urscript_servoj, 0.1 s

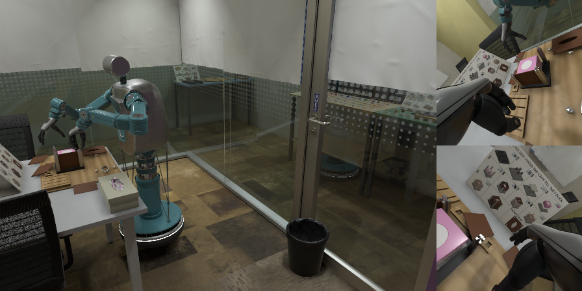R joints 61 21 -44 104 33 -105 43, 536 -121 912, -17 -5 -98, 98 9 -18, 96, tips 15 -16 121, 21 107 123, 4 108 124. L joints 58 78 -46 132 82 -61 6, 419 251 951, 0 0 -100, -71 71 0, 16, tips 15 -31 124, 21 -62 125, 4 -63 126. Torso joints 253. Base. Camera 530 2005 1517, -45 -82 -34, -87 49 -2
servoj([1.0636, 0.3657, -0.7626, 1.8212, 0.5819, -1.8412, 0.7432]) # right
rq_move(0) # right
set_thumb([0.015, -0.016, 0.121]) # right
set_index([0.021, 0.107, 0.123]) # right
set_middle([0.004, 0.108, 0.124]) # right
servoj([1.0144, 1.3550, -0.7957, 2.3037, 1.4297, -1.0670, 0.1119]) # left
rq_move(211) # left
set_thumb([0.015, -0.031, 0.124]) # left
set_index([0.021, -0.062, 0.125]) # left
set_middle([0.004, -0.063, 0.126]) # left
set_torso([0.253])
set_base([0.000, 0.000, 0.0000])

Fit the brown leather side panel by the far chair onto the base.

servoj([1.1571, 0.1789, -0.8482, 1.5088, 0.4626, -1.8311, 0.8992]) # right
set_thumb([0.015, -0.013, 0.122]) # right
set_index([0.021, 0.105, 0.124]) # right
set_middle([0.004, 0.106, 0.125]) # right
servoj([1.0140, 1.3568, -0.7949, 2.3036, 1.4325, -1.0644, 0.1103]) # left
rq_move(212) # left
set_index([0.020, -0.063, 0.125]) # left
